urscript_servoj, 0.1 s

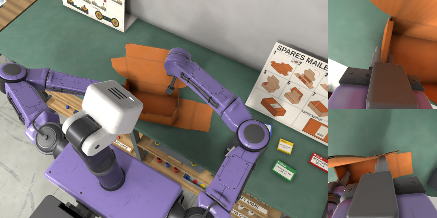R joints 97 9 92 83 -74 -97 89, 556 74 179, 39 11 -91, 28 -96 0, 0. L joints 110 76 48 138 -108 -83 113, 423 292 23, 43 16 -89, 31 -95 -2, 13. Torso joints 673. Base. Camera -56 -247 1131, 41 28 -87, 52 -85 -3
servoj([1.6938, 0.1588, 1.6001, 1.4526, -1.2956, -1.7009, 1.5526]) # right
rq_move(255) # right
servoj([1.9282, 1.3307, 0.8304, 2.4011, -1.8932, -1.4503, 1.9707]) # left
rq_move(218) # left
set_torso([0.673])
set_base([0.000, 0.000, 0.0000])

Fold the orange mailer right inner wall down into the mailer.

servoj([1.7150, 0.2291, 1.5920, 1.5888, -1.2798, -1.7141, 1.6229]) # right
servoj([1.9168, 1.2944, 0.8232, 2.3843, -1.9139, -1.4791, 2.0066]) # left
rq_move(239) # left
set_base([0.000, 0.000, -0.0002])
